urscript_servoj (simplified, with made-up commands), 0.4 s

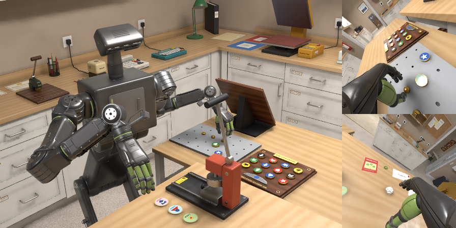R joints 71 43 -45 112 -125 103 -131, 504 -204 1115, 0 0 -100, 100 0 0, 96, tips 15 -12 123, 21 106 124, 4 106 125, -13 107 122, -28 104 102. L joints -47 14 80 110 77 -80 -47, 64 566 865, -1 -1 -100, -99 -16 1, 34, tips 15 -22 124, 24 -71 125, 7 -72 125, -10 -40 66, -21 -40 59. Torso joints 451. Base. Camera 1467 -764 1822, -75 53 -40, 59 80 -4
right: servoj([1.2372, 0.7516, -0.7785, 1.9602, -2.1846, 1.8030, -2.2875])
right: rq_move(0)
right: set_thumb([0.015, -0.012, 0.123])
right: set_index([0.021, 0.106, 0.124])
right: set_middle([0.004, 0.106, 0.125])
right: set_ring([-0.013, 0.107, 0.122])
right: set_little([-0.028, 0.104, 0.102])
left: servoj([-0.8131, 0.2420, 1.3934, 1.9169, 1.3462, -1.4018, -0.8224])
left: rq_move(164)
left: set_thumb([0.015, -0.022, 0.124])
left: set_index([0.024, -0.071, 0.125])
left: set_middle([0.007, -0.072, 0.125])
left: set_ring([-0.010, -0.040, 0.066])
left: set_little([-0.021, -0.040, 0.059])
set_torso([0.451])
set_base([0.000, 0.000, 0.0000])

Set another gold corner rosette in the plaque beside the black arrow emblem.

left: servoj([-0.7833, 0.2273, 1.3485, 1.8569, 1.3203, -1.3594, -0.8832])
left: rq_move(165)
left: set_ring([-0.010, -0.041, 0.066])
set_base([0.000, 0.000, 0.0001])
